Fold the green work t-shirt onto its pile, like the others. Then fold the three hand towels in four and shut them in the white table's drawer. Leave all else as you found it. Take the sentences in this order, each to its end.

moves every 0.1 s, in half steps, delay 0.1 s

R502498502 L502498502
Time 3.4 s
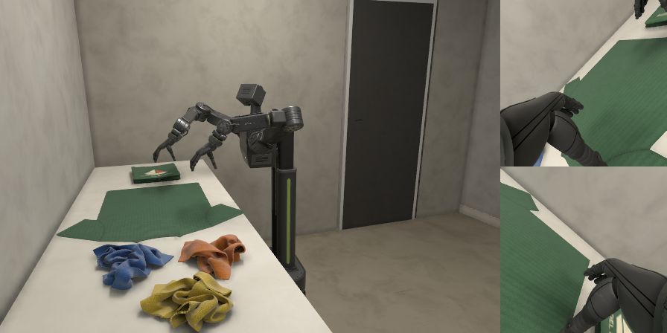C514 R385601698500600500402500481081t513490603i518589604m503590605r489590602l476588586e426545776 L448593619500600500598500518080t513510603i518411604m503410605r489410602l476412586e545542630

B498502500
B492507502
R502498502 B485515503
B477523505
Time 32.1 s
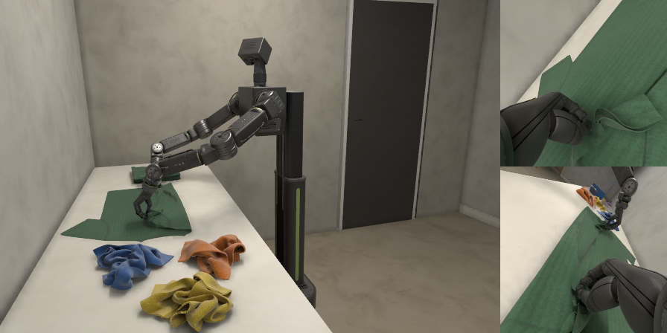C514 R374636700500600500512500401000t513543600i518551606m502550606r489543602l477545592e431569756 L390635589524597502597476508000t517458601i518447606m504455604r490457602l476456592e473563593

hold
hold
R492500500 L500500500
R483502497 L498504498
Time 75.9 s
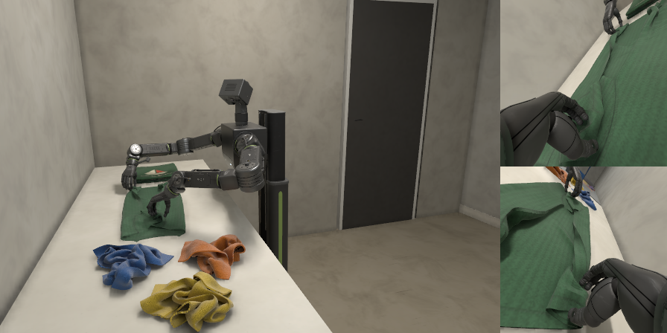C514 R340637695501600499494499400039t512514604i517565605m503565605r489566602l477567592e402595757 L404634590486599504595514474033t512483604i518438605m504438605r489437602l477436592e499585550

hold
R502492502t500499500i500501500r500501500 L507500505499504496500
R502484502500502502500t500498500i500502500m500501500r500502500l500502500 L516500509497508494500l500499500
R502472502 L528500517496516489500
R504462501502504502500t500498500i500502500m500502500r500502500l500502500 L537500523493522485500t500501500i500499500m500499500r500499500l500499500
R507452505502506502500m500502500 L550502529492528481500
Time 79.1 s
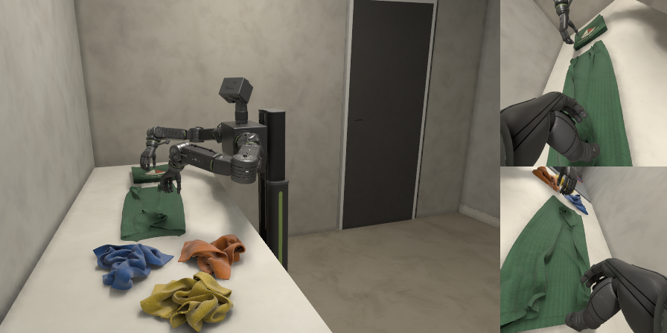C514 R363613706500600500477500403052t513507604i518572605m503572605r489572602l477574592e416581782 L418613602506600494572491432043t512488604i518433605m503432606r489432602l476430592e494577550

Re504472501 Le502472502
Re504468499 Le502468502
Re504466499 Le500464502
Re504464499 Le500462502
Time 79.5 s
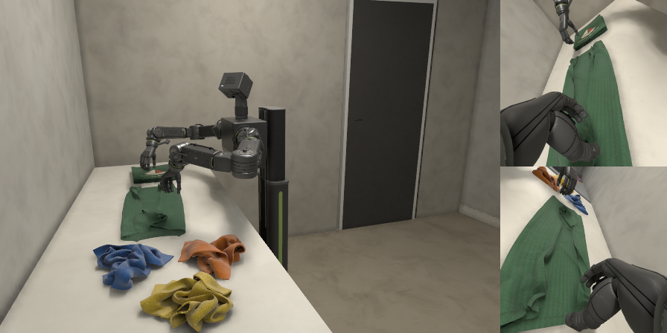C514 R363613706500600500477500403052t513507604i518572605m503572605r489572602l477574592e417577783 L418613602506600494572491431043t512488604i518433605m503432606r489432602l476430592e495572550

Re502464500 Le498460502
Re502464498 Le498464502
Re502464498 Le498462502
Re501462496 Le496462503
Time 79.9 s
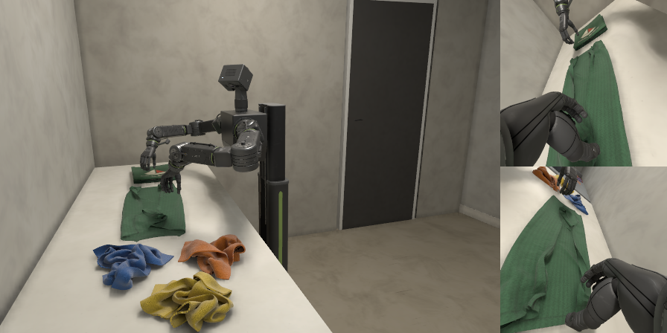C514 R363614706500600500477500403052t513507604i518572605m503572605r489572602l477574592e418571783 L418614602506600494572491432043t512488604i518433605m503432606r489432602l476430592e495565550

Re501462496 Le496460503
Re501464496 L502500500e496462503
Re501466494 Le494464503
Re501466494 Le494466503
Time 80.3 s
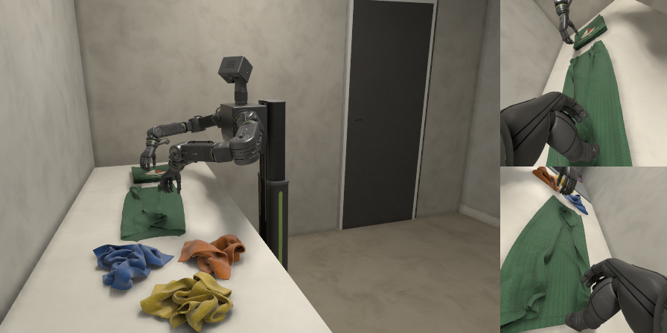C514 R363613706500600500477500403052t513507604i518572605m503572605r489572602l477574592e418564782 L418614602506600494572491431043t512488604i518433605m503432606r489432602l476430592e494559551

Re501466494 Le494466503
Re501468494 Le494468503
Re499474494 Le494472503
Re499478494 L502498502e494478503
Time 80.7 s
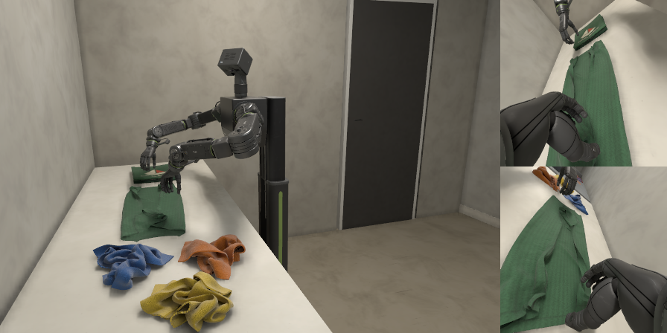C514 R363613706500600500477500403052t513507604i518572605m503572605r489572602l477574592e418559781 L418614602506600494572491431043t512488604i518433605m503432606r489432602l476430592e494553551

R502496502e499482496 Le496484503
Re499486496
hold
R502498500
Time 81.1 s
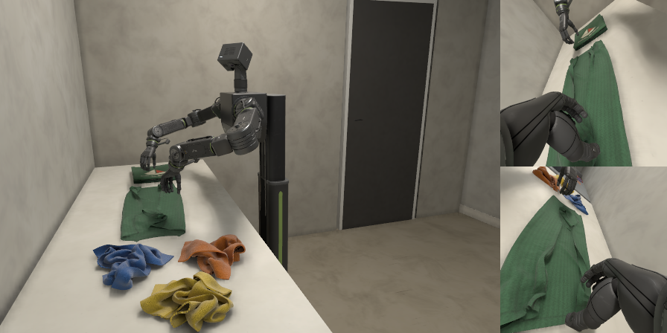C514 R363613706500600500477500403052t513507604i518572605m503572605r489572602l477574592e418555780 L418614602506600494572491432043t512488604i518433605m503432606r489432602l476430592e493550552

hold
L502496500
hold
hold
hold
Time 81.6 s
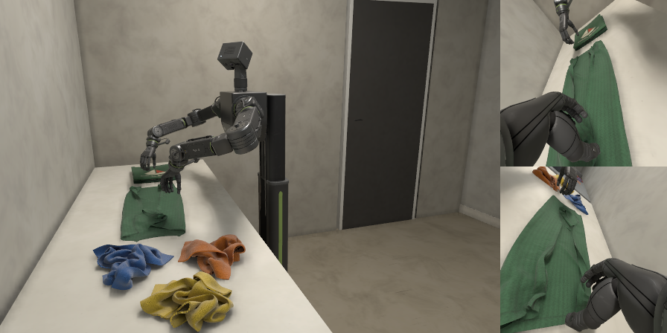C514 R363613706500600500477500403052t513507604i518572605m503572605r489572602l477574592e418555780 L418613602506600494572491432043t512488604i518433605m503432606r489432602l476430592e493549552

hold
R502498500
R504498497 B500499500
B500498500
R505498495 B501497500
R505498493 B501496500
